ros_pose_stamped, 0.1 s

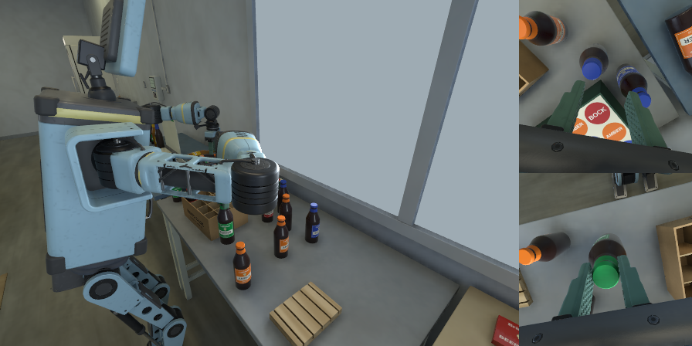R 294 -232 1007, -18 -1 -98, -1 100 0, 29. L 528 297 996, -5 7 -100, 76 65 1, 47. Base. Camera -25 -883 1444, 54 73 -42, 80 -60 -3
right_pose: {position: {x: 0.2940, y: -0.2319, z: 1.0069}, orientation: {x: 0.003, y: -0.996, z: 0.002, w: 0.093}}
right_gripper: {position: 0.0286}
left_pose: {position: {x: 0.5284, y: 0.2974, z: 0.9962}, orientation: {x: -0.418, y: -0.908, z: -0.022, w: 0.040}}
left_gripper: {position: 0.0469}
base: {forward: 0.0000, left: 0.0000, turn_left: 0.000}

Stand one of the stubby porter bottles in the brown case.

right_pose: {position: {x: 0.2975, y: -0.1935, z: 1.0429}, orientation: {x: 0.002, y: -0.996, z: 0.002, w: 0.091}}
right_gripper: {position: 0.0000}
left_pose: {position: {x: 0.5285, y: 0.2978, z: 0.9958}, orientation: {x: -0.418, y: -0.907, z: -0.021, w: 0.040}}
base: {forward: -0.0001, left: 0.0000, turn_left: 0.000}
